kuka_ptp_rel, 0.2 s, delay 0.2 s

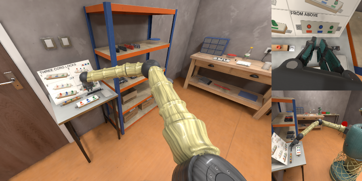R joints 101 33 68 81 -116 -57 70, 1024 -199 76, 63 -11 -77, -17 -98 -1, 14. Torso joints 539. Camera 120 -55 605, 65 -50 -57, -61 -79 0

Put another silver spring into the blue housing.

PTP_REL {A1 -0.34, A2 -0.14, A3 -0.24, A4 -0.65, A5 0.01, A6 0.60, A7 -0.20}
